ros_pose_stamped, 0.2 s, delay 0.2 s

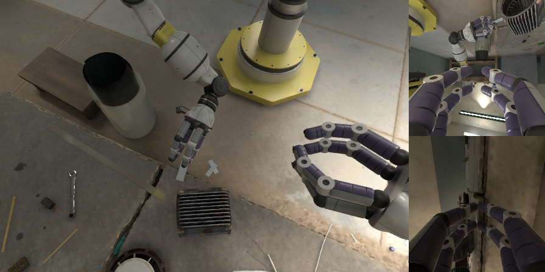R 816 66 198, 95 22 -20, -19 -8 -98, 0, tips 29 -10 236, 29 12 236, -29 12 236, -29 -13 236. L 700 390 600, 0 -93 -37, 100 0 0, 24, tips 29 25 234, 29 -25 234, -29 -25 234, -29 25 234. Camera 985 324 1072, -32 -26 -91, -64 77 1
right_pose: {position: {x: 0.8157, y: 0.0660, z: 0.1976}, orientation: {x: -0.615, y: 0.472, z: -0.402, w: 0.487}}
right_gripper: {position: 0.0000}
right_thumb: {thumb_x: 0.0295, thumb_y: -0.0098, thumb_z: 0.2358}
right_index: {index_x: 0.0295, index_y: 0.0117, index_z: 0.2362}
right_middle: {middle_x: -0.0295, middle_y: 0.0121, middle_z: 0.2365}
right_ring: {ring_x: -0.0295, ring_y: -0.0125, ring_z: 0.2364}
left_pose: {position: {x: 0.7003, y: 0.3904, z: 0.5998}, orientation: {x: 0.586, y: 0.586, z: -0.396, w: 0.395}}
left_gripper: {position: 0.0238}
left_thumb: {thumb_x: 0.0295, thumb_y: 0.0249, thumb_z: 0.2342}
left_index: {index_x: 0.0295, index_y: -0.0246, index_z: 0.2342}
left_middle: {middle_x: -0.0295, middle_y: -0.0246, middle_z: 0.2342}
left_ring: {ring_x: -0.0295, ring_y: 0.0247, ring_z: 0.2341}

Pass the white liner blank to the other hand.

right_pose: {position: {x: 0.7837, y: 0.0544, z: 0.2535}, orientation: {x: -0.619, y: 0.481, z: -0.384, w: 0.488}}
right_thumb: {thumb_x: 0.0295, thumb_y: 0.0034, thumb_z: 0.2298}
right_index: {index_x: 0.0295, index_y: -0.0064, index_z: 0.2283}
right_middle: {middle_x: -0.0295, middle_y: -0.0072, middle_z: 0.2274}
right_ring: {ring_x: -0.0295, ring_y: 0.0067, ring_z: 0.2274}
left_pose: {position: {x: 0.7002, y: 0.3904, z: 0.6000}, orientation: {x: 0.586, y: 0.586, z: -0.396, w: 0.395}}
left_thumb: {thumb_x: 0.0295, thumb_y: 0.0250, thumb_z: 0.2342}
left_index: {index_x: 0.0295, index_y: -0.0243, index_z: 0.2341}
left_middle: {middle_x: -0.0295, middle_y: -0.0243, middle_z: 0.2341}
left_ring: {ring_x: -0.0295, ring_y: 0.0252, ring_z: 0.2341}
